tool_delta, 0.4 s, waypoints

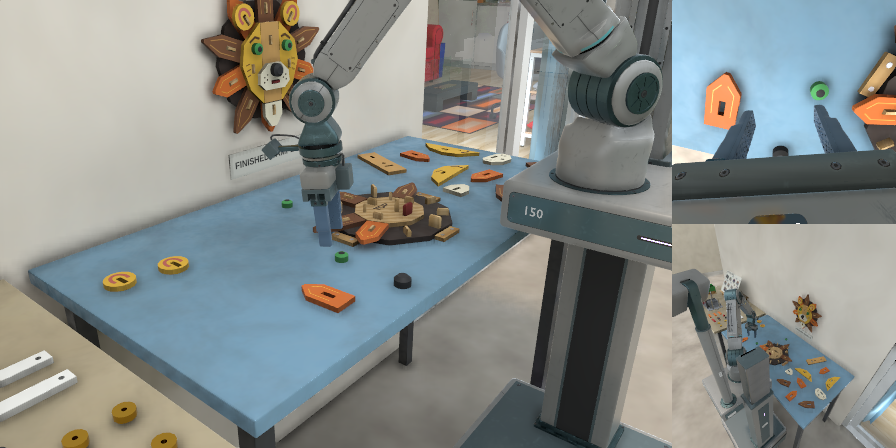R -13 401 913, 10 100 -1, 24 -1 97, 62. Base. Camera 1302, 0 39 92, 100 1 0

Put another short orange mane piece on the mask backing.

R490415522503511544500 B500500500
